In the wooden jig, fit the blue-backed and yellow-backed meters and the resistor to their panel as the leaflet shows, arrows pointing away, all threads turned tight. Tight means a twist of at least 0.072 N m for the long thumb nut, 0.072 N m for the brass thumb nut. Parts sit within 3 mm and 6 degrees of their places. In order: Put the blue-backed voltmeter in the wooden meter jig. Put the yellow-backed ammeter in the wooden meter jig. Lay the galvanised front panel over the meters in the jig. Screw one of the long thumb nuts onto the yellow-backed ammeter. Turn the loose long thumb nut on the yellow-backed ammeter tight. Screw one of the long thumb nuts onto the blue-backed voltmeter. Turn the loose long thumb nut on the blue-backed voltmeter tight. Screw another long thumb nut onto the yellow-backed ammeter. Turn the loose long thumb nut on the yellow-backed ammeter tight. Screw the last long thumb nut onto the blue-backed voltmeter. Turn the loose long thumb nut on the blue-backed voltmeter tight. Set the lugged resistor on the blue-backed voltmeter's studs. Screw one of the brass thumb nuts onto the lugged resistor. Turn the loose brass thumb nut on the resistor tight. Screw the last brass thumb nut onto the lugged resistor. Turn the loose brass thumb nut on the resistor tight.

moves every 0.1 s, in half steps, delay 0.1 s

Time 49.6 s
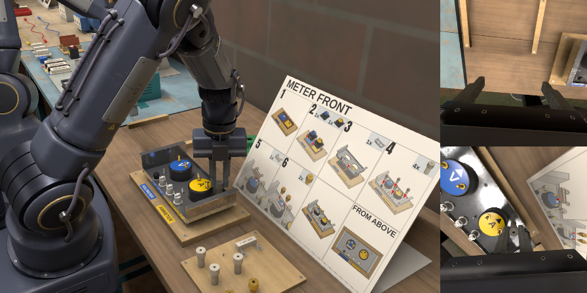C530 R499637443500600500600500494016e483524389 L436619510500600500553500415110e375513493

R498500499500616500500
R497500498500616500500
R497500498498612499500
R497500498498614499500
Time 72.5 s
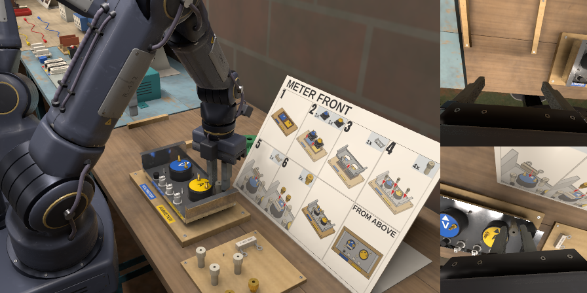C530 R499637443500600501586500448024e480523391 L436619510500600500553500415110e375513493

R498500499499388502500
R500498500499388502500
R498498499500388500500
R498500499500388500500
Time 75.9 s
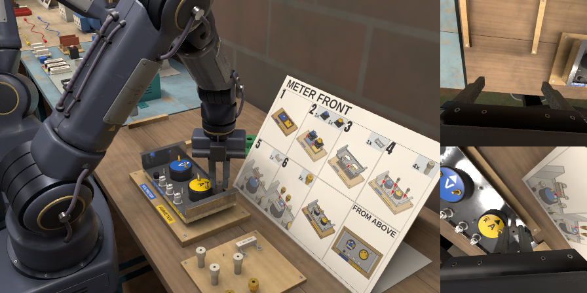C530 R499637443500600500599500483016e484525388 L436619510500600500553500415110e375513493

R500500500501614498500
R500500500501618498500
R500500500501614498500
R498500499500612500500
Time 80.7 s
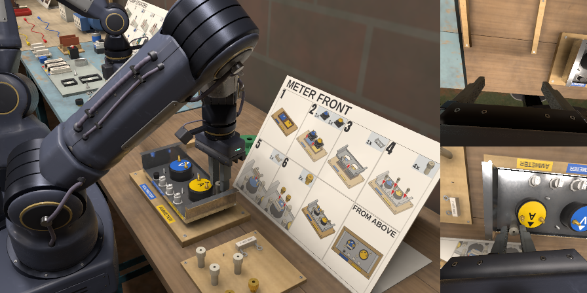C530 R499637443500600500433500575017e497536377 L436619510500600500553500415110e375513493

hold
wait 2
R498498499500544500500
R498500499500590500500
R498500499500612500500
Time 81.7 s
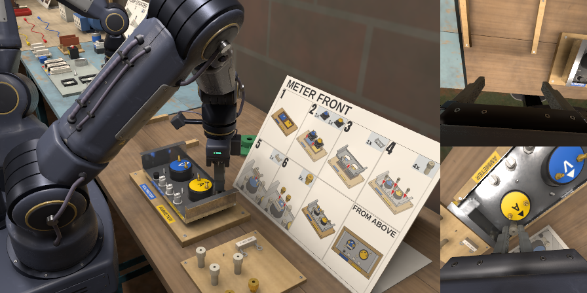C530 R499637443500600500517500599016e492531382 L436619510500600500553500415110e375513493

R498500499500612500500
R498500499501612498500
R498500499501614498500e483488515
R497500501501612498500
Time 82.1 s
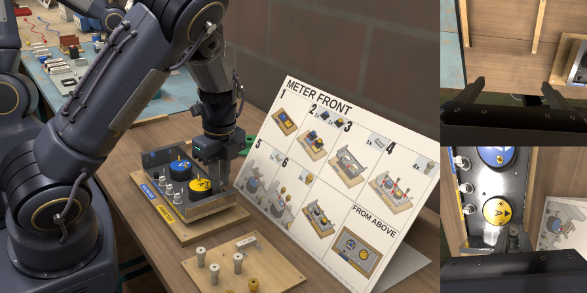C530 R499637443500600500583500555016e487527385 L436619510500600500553500415110e375513493

R500500500501612498500
R500500500501612498500
R500500500503612499500
R500500500501614498500
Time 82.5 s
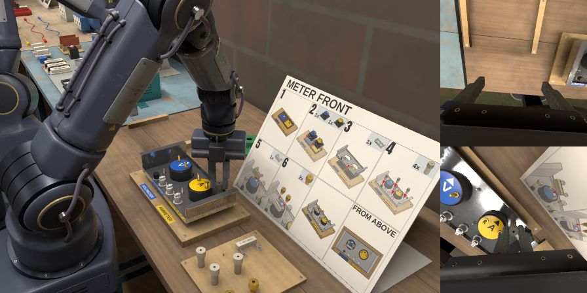C530 R499637443500600500598500479016e483525389 L436619510500600500553500415110e375513493

R500500500501608498500
R500500500500590500500
R498500499500568500500
R498500499500558500500
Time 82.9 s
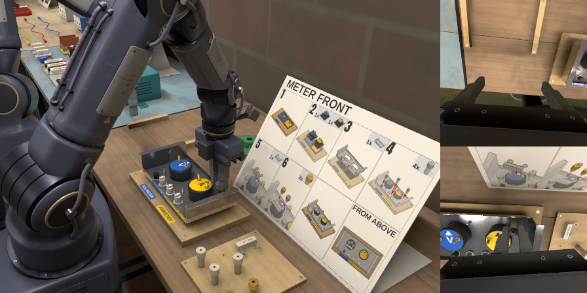C530 R499637443500600500558500418016e479522393 L436619510500600500553500415110e375513493

R498500499501552498500
R498500499501542498500
R499500497500528500500
R499500497500520500500
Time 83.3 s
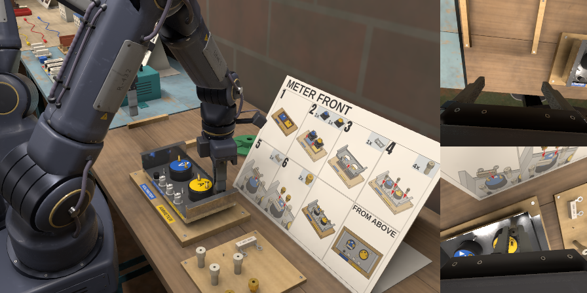C530 R499637443501600500525500403016e477521395 L436619510500600500553500415110e375513493

R498500499500518500500
R498500499500518500500
R498500499500518500500
R498500499500518500500
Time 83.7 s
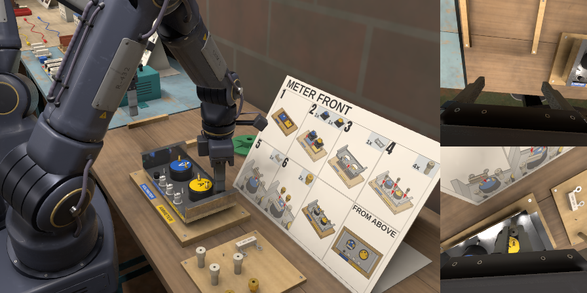C530 R499637443500600500512500401016e476521396 L436619510500600500553500415110e375513493

R498500499500518500500
R498498499500496500500
hold
hold
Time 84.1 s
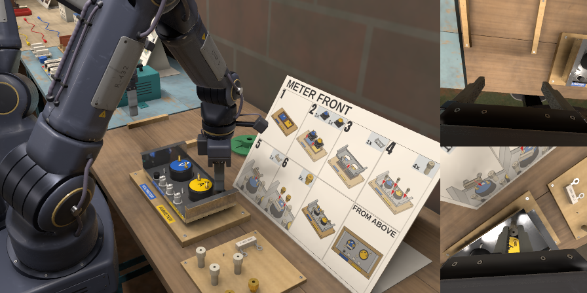C530 R499637443500600500504500400016e475521396 L436619510500600500553500415110e375513493

hold
hold
R498498499500500500511
hold
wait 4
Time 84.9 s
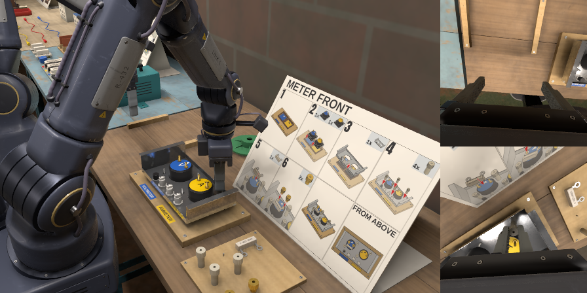C530 R499637443500600500507500400016e475521396 L436619510500600500553500415110e375513493

hold
hold
R499496497
R499486497
R497472493500496500500
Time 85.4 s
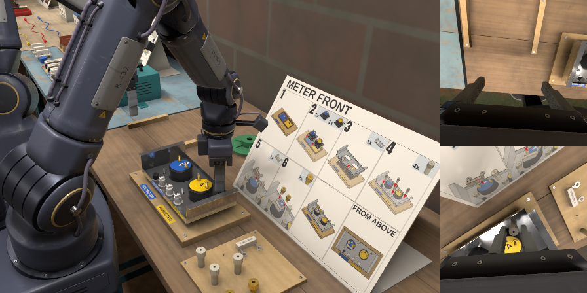C530 R499637443500600500507500400027e475521396 L436619510500600500553500415110e375513493

R494458477500476500500
R490452452500454500504
R485468424500428500500
R482490407500412500500
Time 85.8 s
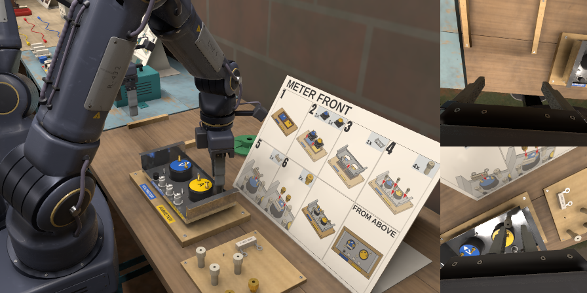C530 R498630439500600500523500403027e472518387 L436619510500600500553500415110e375513493

R480500399499402502500
R480500399499400502500
R479500400500400500500
R479504400500402500500
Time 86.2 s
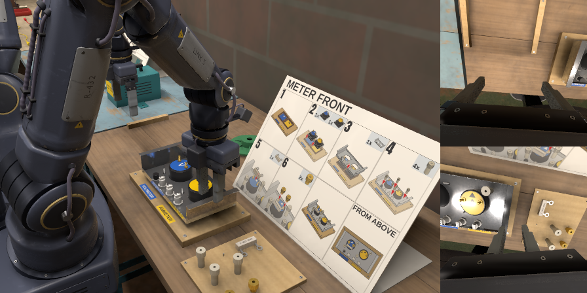C530 R495629419500600500578500437031e466515370 L436619510500600500553500415110e375513493

R480518409498410499500
R483530425497424501500
R490534452497452501500
R495528479500480500500
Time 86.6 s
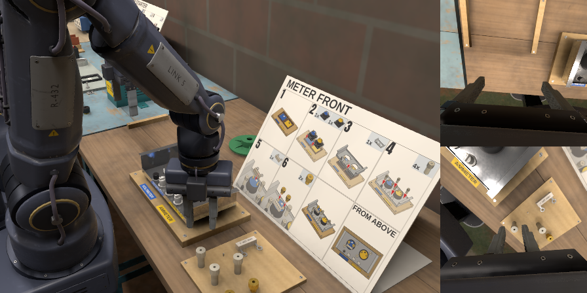C530 R491632401500600500600500496031e458514361 L436619510500600500553500415110e375513493

R496516495
R498504499
hold
hold
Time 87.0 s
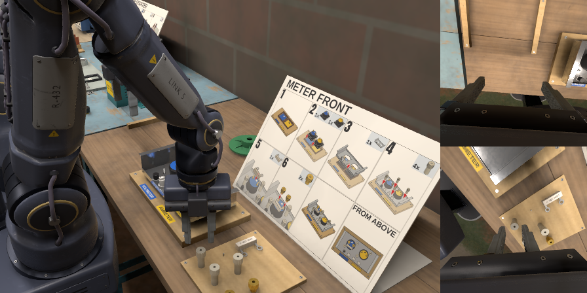C530 R490636398500600500600500505031e460515361 L436619510500600500553500415110e375513493

R501508496
R502518494
R502528494
R499532497
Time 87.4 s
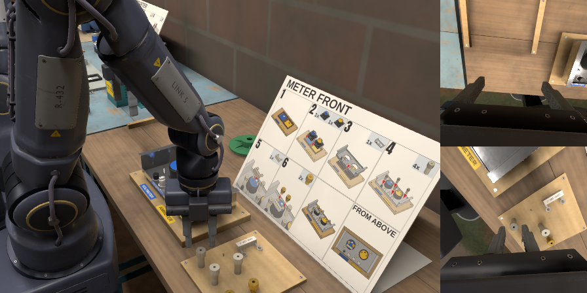C530 R491638397500600500600500505031e462515362 L436619510500600500553500415110e375513493

R499528497
R498516499
R498506499
hold
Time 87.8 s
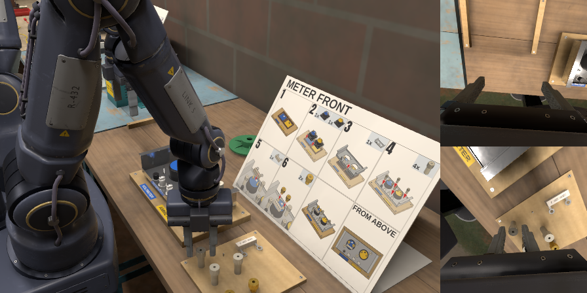C530 R491643397500600500600500505031e468517365 L436619510500600500553500415110e375513493

hold
R498500499500500500469
hold
hold
hold
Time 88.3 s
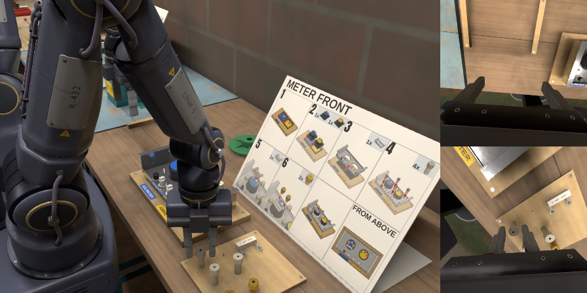C530 R491644397500600500600500505024e468517365 L436619510500600500553500415110e375513493

hold
hold
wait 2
R498482499500496500500
R498462499500490500500
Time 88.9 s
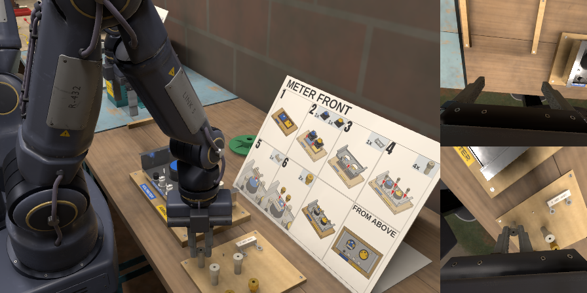C530 R491644397500600500600500505016e468517365 L436619510500600500553500415110e375513493

R498430499500482500500
R495410507500472500500
R485416536500448500500
R475438568500422500500
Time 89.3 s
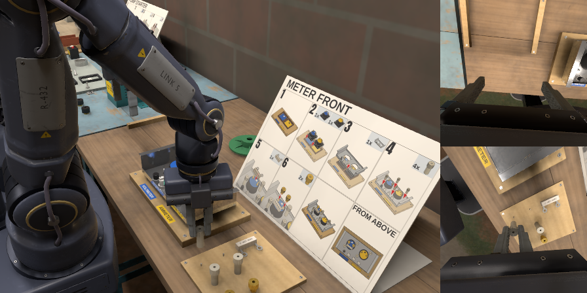C530 R490627400500600500596499527016e452514357 L436619510500600500553500415110e375513493

R467468594499406502500
R462490605499400502500
R459500608500398500500
R461500606502398501500
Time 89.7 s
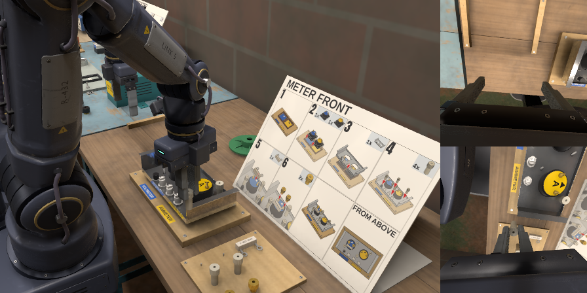C530 R484623417500600499564501577016e458514361 L436619510500600500553500415110e375513493

R458498610502396501500
R458500610502396501500
R459500608502398501500
R460500611502398501500
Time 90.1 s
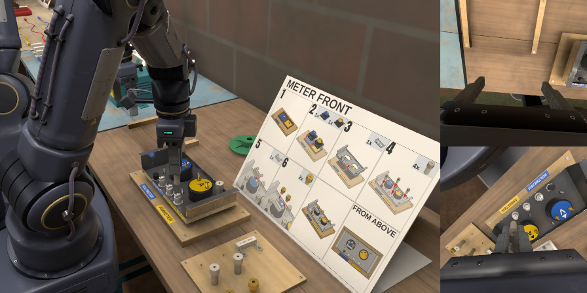C530 R476623439500600499496501600016e470516375 L436619510500600501553500415110e375513493

R459500608502398501500
R460502604502400501500
R465518593502400501500
R473538574501406498500
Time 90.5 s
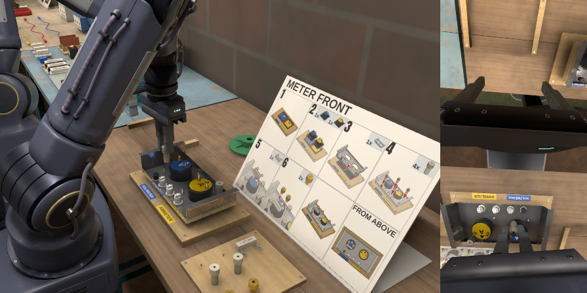C530 R468623462500600499431500572016e480523394 L436619510500600500553500415110e375513493

R483546542501430498500
R493540514503458499500
R499522497502482501500
R501508496
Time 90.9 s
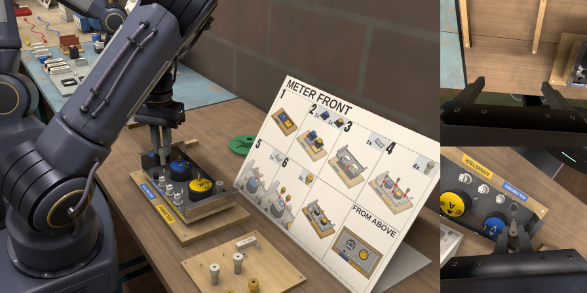C530 R465632470500600500406500535016e485531407 L436619510500600500553500415110e375513493

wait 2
R499500497
R499504497
R498508499
R498510499
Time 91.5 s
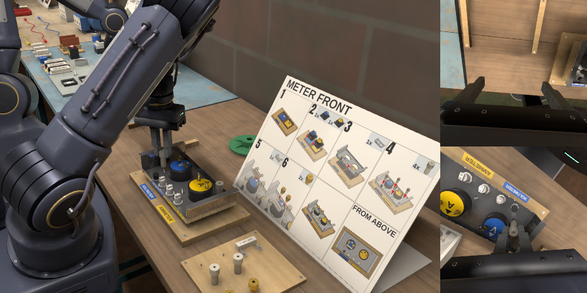C530 R465633469500600500406500535016e486532407 L436619510500600500553500415110e375513493

R498510499
R499510497
R499508497
R499508497
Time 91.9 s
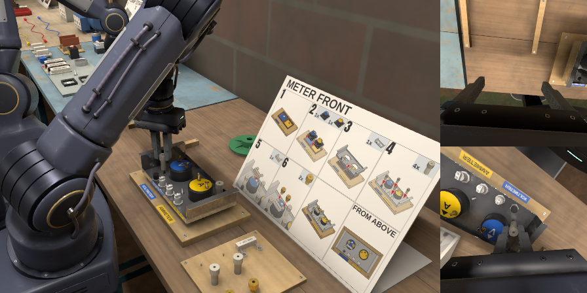C530 R465635470500600499406500535016e487533409 L436619510500600500553500415110e375513493

R498508499
R498510499
hold
R499498497
